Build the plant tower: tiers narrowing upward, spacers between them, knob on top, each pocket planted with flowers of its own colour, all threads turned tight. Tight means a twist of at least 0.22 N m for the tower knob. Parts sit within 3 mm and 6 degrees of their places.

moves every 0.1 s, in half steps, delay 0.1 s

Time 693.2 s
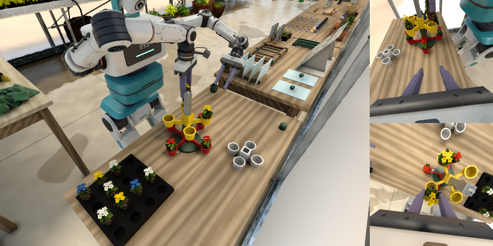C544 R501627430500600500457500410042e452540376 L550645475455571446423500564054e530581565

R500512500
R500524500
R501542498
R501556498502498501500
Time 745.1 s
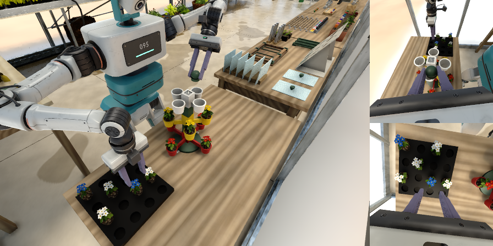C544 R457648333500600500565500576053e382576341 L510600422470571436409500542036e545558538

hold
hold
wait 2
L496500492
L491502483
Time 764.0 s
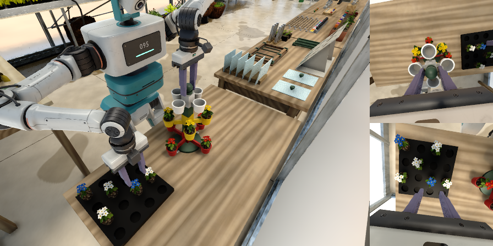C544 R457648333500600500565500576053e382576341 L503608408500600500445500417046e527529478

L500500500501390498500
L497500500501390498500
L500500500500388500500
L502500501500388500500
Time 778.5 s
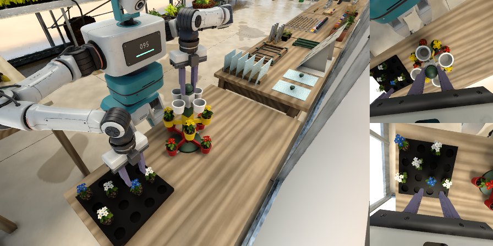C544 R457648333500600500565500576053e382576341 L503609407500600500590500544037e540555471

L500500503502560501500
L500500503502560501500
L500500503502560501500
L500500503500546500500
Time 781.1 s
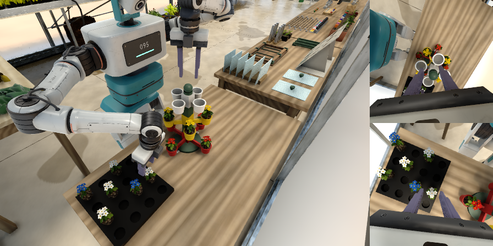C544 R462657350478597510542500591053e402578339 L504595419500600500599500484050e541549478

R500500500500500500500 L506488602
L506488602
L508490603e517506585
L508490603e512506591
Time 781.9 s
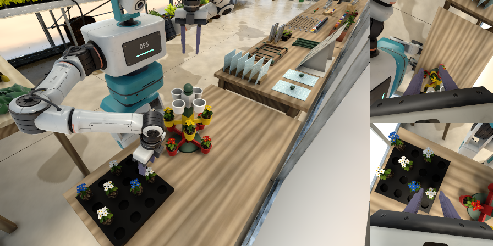C544 R462658350478597510542500591053e403578339 L507590464500600499599499484050e548552517

L507488597e482520590
L506490589e470512593
L503494567e467504581
L501496541e472498555
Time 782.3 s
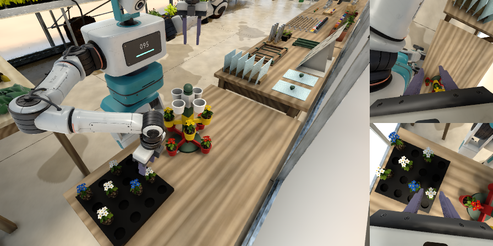C544 R462658350478597510542500591053e403578339 L508588483500600499599500484050e544556539

L501498518e485496526
hold
L503500500
hold
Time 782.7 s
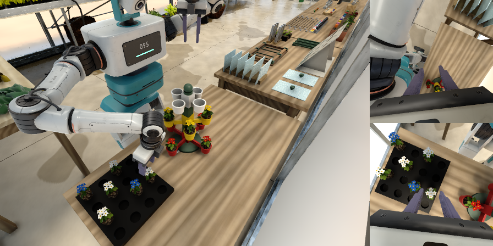C544 R462658350478597510542500591053e403578339 L508588488500600500599500484050e540556546

R500502500
R501508498
R501520498
R500538500
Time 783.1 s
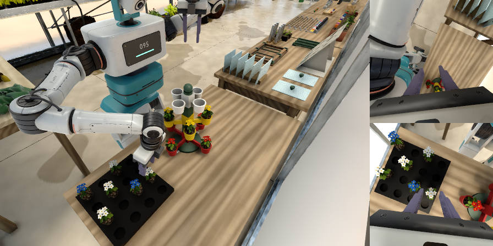C544 R462659350478597510542500591053e403578339 L508588488500600500599500484050e540556546

R500552500
R500558500
R500556500
R501544498
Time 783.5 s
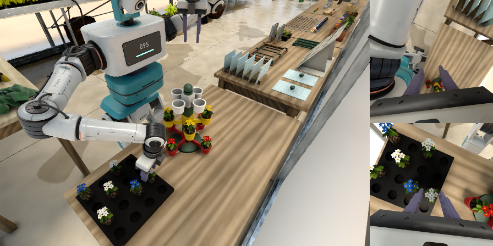C544 R462670350478597510542500591053e405583339 L508588488500600500599500484050e540556546

R501526498e507502501
R500512500e500498500
hold
hold
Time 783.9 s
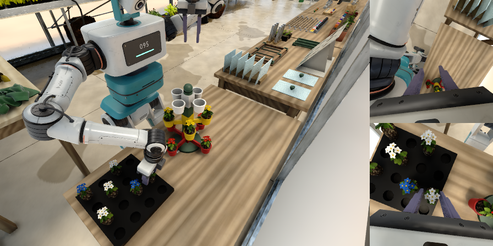C544 R462676350478597510542500591053e406585339 L508588488500600500599500484050e540556546

R500500500500498500497
R500500500500498500496
hold
hold
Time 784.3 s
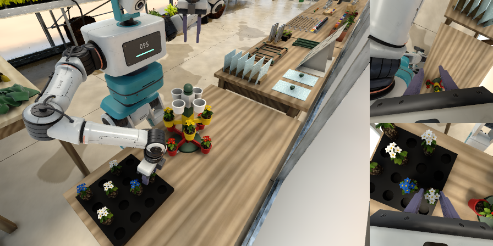C544 R462676350478597510542500591051e406585339 L508588488500600500599500484050e540556546

R500500500500502500497
hold
R500500500500500500497
hold
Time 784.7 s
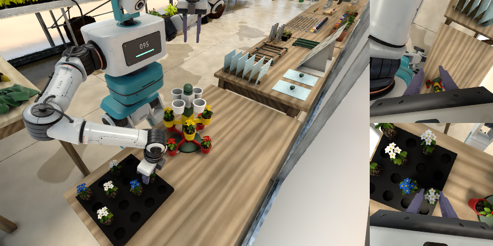C544 R462676350478597510542500591043e406585339 L508588488500600500599500484050e540556546

R500500500500500500497
hold
hold
R500500500500500500496
R500500500500500500509
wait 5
R500486500
R500470500
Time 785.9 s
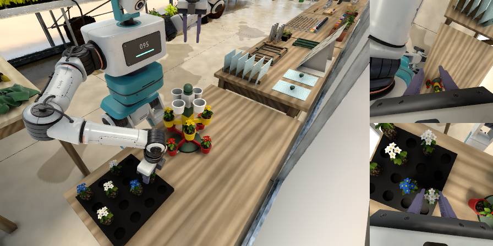C544 R462675350478597510542500591042e406585339 L508588488500600500599500484050e540556546

R502446501
R506428505500504500500
R523420516500516500500
R540420527502528501500
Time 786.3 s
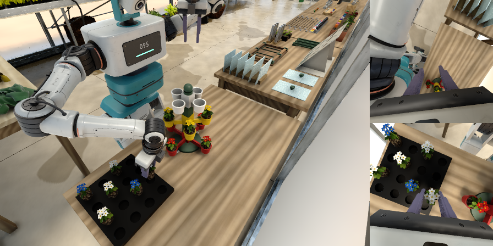C544 R463662351479597511545500589042e404581339 L508588488500600500599500484050e540556546

R555420536502536501500e539468505 L500500500
R565422544500542500500e547462509
R566424545500546500500
R566426545500546500500
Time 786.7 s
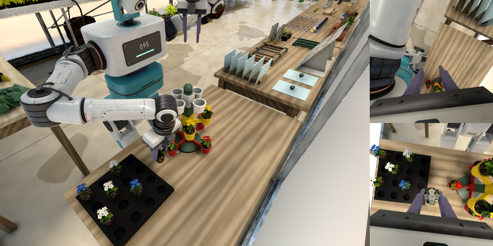C544 R476645359483597516569500573042e412573340 L508588488500600500599500484050e540556546

R569426545500546500500
R569424545500546500500
R568424543501546498500
R568424543501546498500
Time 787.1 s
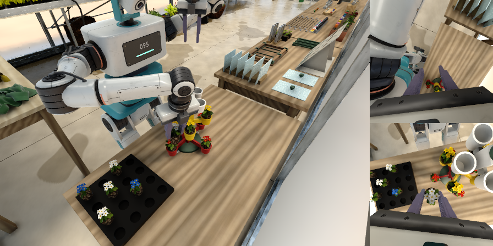C544 R491628369489597521590501544042e423566344 L508588488500600500599500484050e540556546

R568424543501546498500e545456530
R568424543500544500500
R569424542500544500500
R569426542501546498500
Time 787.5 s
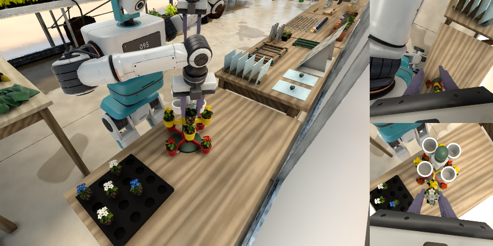C544 R505613378496597524599500515042e434557350 L508588488500600500599500484050e540556546

R568426543500546497500
R564428545498546499500
R546446554500544500500
R523468564501540498500
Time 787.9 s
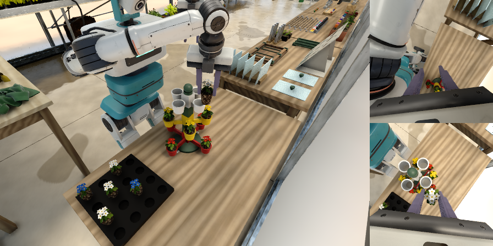C544 R520596388505597524598500479042e444548361 L508588488500600500599500484050e540556546

R493494576501538498500e483470505
R471512589500536500500
R462520590500534500500
R463522585503532500500
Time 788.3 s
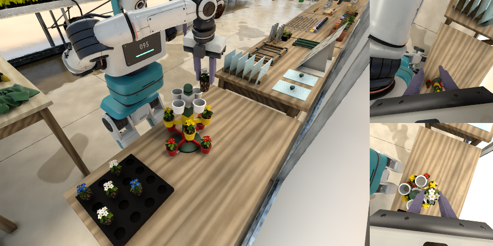C544 R518594407513597520586499449042e443542364 L508588488500600500599500484050e540556546

R470516563503524500500
R482510539502514501500
R494504518502506501500
hold
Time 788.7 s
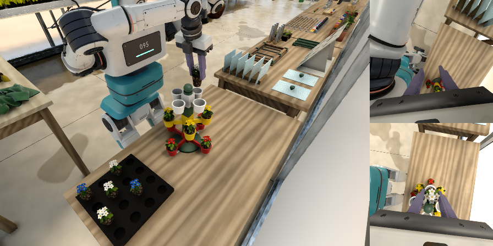C544 R513597420516597518577500436042e440538365 L508588488500600500599500484050e540556546

R498500499
hold
R500502500
R502512501
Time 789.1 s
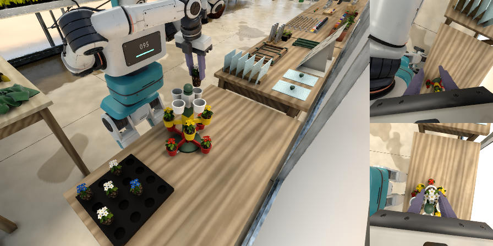C544 R513597420516597519577500436042e440538365 L508588488500600500599500484050e540556546

R500526500
R501544498
R501556498e503514492
R500552500
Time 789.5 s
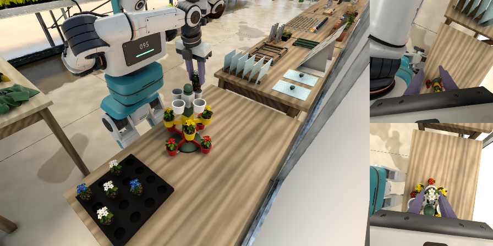C544 R513605420516597519577500436042e441540364 L508588488500600500599500484050e540556546

R500540500
R500526500
R498514499500502500511
hold
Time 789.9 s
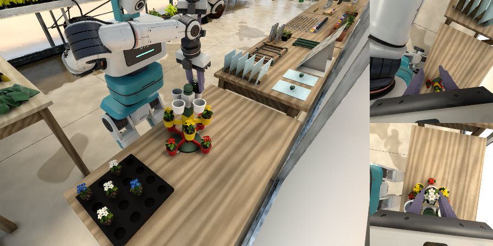C544 R513613420516597519577500436042e442542363 L508588488500600500599500484050e540556546

R500500500
hold
hold
hold
R500486500
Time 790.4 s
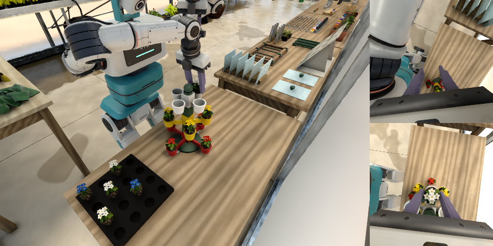C544 R513613420516597519576500435053e441543363 L508588488500600500599500484050e540556546

R500470500
R500448500
R495430496
R482426488
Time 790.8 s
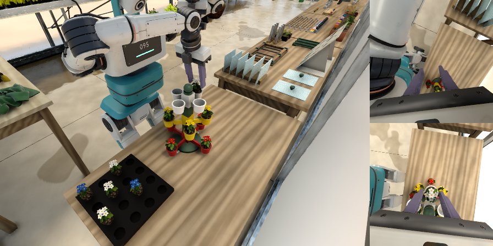C544 R513604419516597519576500435053e441540364 L508588488500600500599500484050e540556546

R463434476
R443448460500498500500
R426466449500496500500e426494462
R420496447499486502500e424510455
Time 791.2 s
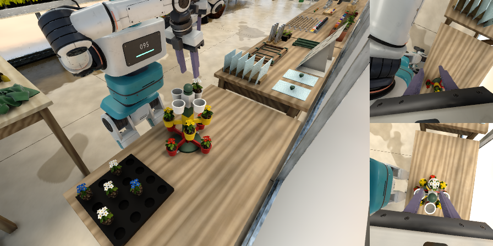C544 R503591413516597519577499436053e432536361 L508588488500600500599500484050e540556546

R421522448499476502500e430528453
R426548449500466503500e438546453
R427564450500458503500
R428570453499454502500
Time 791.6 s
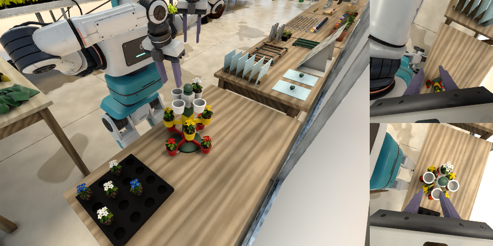C544 R486597401512597522588500453053e415542350 L508588488500600500599500484050e540556546

R428570456499454502500
R429570454499454502500
R429570451499454502500e439552480
R428570453500454500500e437546489
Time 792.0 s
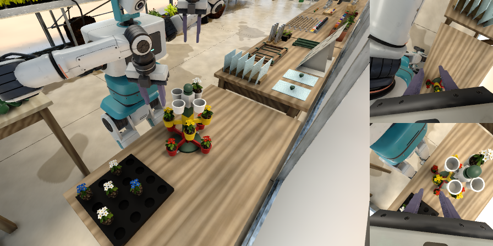C544 R470613391504597524599499487053e402556342 L508588488500600500599500484050e540556546

R428570453499454502500
R427570450499454502500
R429570451499454502500
R429570451499454502500
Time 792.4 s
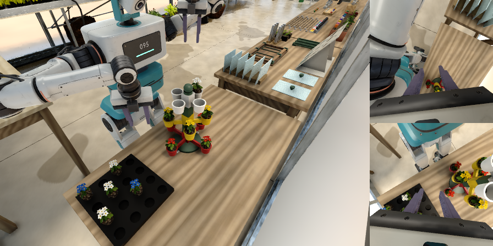C544 R453629380495597524598499522053e387567340 L508588488500600500599500484050e540556546

R429570451500454500500
R427570450500454500500
R429568451499454502500
R432566451497456500500
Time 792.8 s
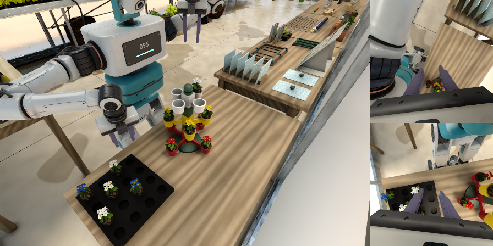C544 R437645369487597521584499555053e373576343 L508588488500600500599500484050e540556546

R436562455497460500500
R452546467499468502500
R472528478500480500500
R487514490498490499500
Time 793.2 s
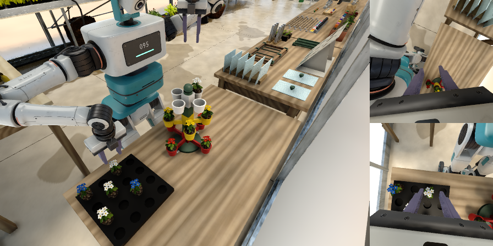C544 R425657360482597517566499575053e363580347 L508588488500600500599500484050e540556546

R497504498
hold
hold
hold
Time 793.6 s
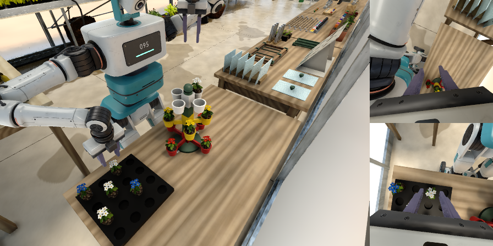C544 R424658359482597516564500577053e362580348 L508588488500600500599500484050e540556546

R500508500
R500520500
R500538500
R501552498
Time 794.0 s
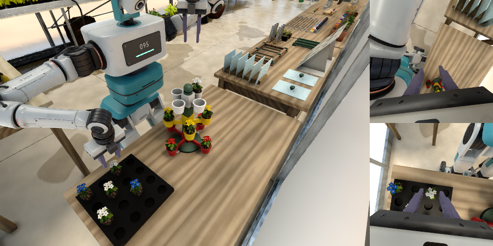C544 R424661359482597515564500577053e362581348 L508588488500600500599500484050e540556546

R501558498e519504489
R501556498500502500500
R501540498
R499526502500500500500
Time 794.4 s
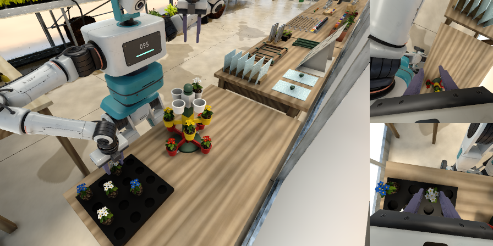C544 R424673359481597516565500576053e366582346 L508588488500600500599500484050e540556546

R498512499
hold
hold
R500500500500500500497
R502500501500500500496
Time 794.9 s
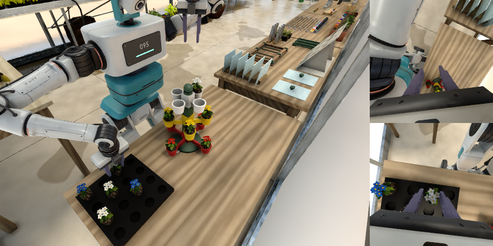C544 R424676359481597516564500576053e367583346 L508588488500600500599500484050e540556546

hold
R500498500500500500497
hold
R500500500500500500497
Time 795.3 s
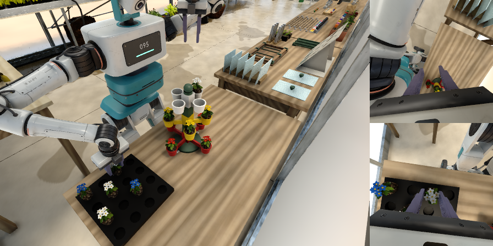C544 R424675359481597516564500576046e367583346 L508588488500600500599500484050e540556546

hold
R500500500500500500497
hold
hold
R500500500500500500496
R500500500500500500509
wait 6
R500488500
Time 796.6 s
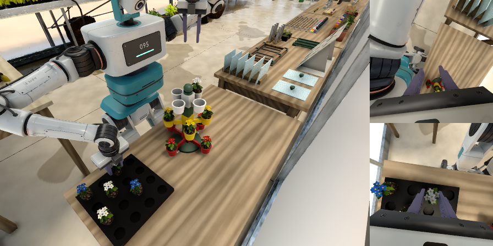C544 R424675359481597516564500576042e367583346 L508588488500600500599500484050e540556546

R500472500
R503448500500502500500
R510428503500508500500
R528422510502522501500
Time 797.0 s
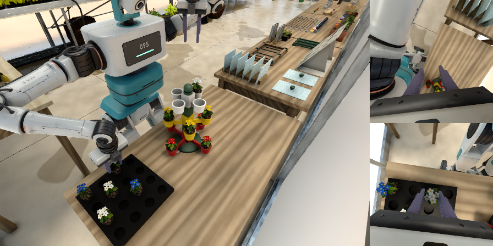C544 R424671359482597516565500576042e365582346 L508588488500600500599500484050e540556546

R549426516502538501500
R569430522502554501500
R583434525500562500500e553474481
R588436524500566500500
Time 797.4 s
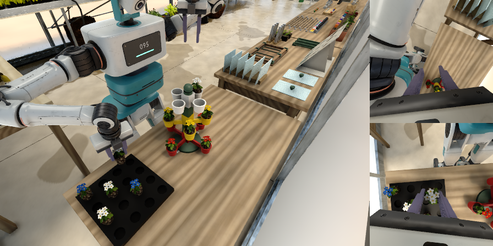C544 R435652362487597520583500555042e369579344 L508588488500600500599500484050e540556546

R588434524500568500500
R587436525501568498500
R588436524501568498500
R588434524501568498500e555464495
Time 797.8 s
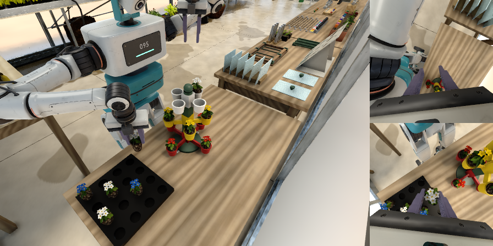C544 R452639367496597524599501513042e381572341 L508588488500600500599500484050e540556546

R589434522500568500500e555458498
R588434521500568500500e557456502
R588434521501566498500
R586434520500566497500
